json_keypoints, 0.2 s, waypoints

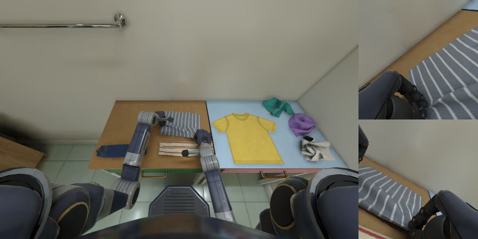R 435 -103 808, 45 10 -89, 89 -12 43, 0, tips 15 35 125, 24 45 124, 7 48 125, -10 43 56, -22 42 51. L 534 106 798, -1 -9 -100, -100 9 0, 0, tips 15 -35 123, 24 -48 125, 6 -49 124, -10 -42 57, -22 -41 51. Base. Head 0 54. Camera 105 0 1448, 58 0 -81, 0 -100 0
{"right": {"points": [381.8, -115.2, 914.7, 426.3, -102.2, 803.6, 444.2, -104.6, 812.3], "thumb": [14.8, 35.4, 124.8], "index": [23.9, 45.3, 124.0], "middle": [6.7, 47.5, 124.8], "ring": [-10.4, 43.3, 55.6], "little": [-21.9, 41.9, 50.7]}, "left": {"points": [535.4, 115.8, 917.4, 524.5, 106.4, 797.9, 544.4, 104.6, 797.9], "thumb": [15.3, -35.1, 123.2], "index": [23.7, -48.2, 124.7], "middle": [5.9, -48.9, 123.6], "ring": [-9.9, -42.0, 57.1], "little": [-21.9, -41.2, 51.3]}, "base": [0.0, 0.0, 0.000], "head": [0.002, 0.951]}

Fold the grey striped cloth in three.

{"right": {"points": [381.7, -115.5, 914.8, 425.9, -102.3, 803.5, 444.2, -104.8, 812.4], "thumb": [15.8, 48.0, 120.8], "index": [22.3, 42.4, 122.5], "middle": [5.9, 42.9, 122.3], "ring": [-10.2, 43.0, 55.6], "little": [-21.5, 41.8, 50.6]}, "left": {"points": [538.3, 116.0, 916.7, 515.7, 107.6, 797.1, 559.1, 103.7, 797.1], "thumb": [15.2, -26.7, 124.5], "index": [24.7, -66.2, 125.8], "middle": [6.4, -67.1, 125.3], "ring": [-10.0, -41.0, 62.2], "little": [-21.3, -39.7, 58.1]}, "base": [0.0, 0.1, 0.000], "head": [-0.001, 0.951]}
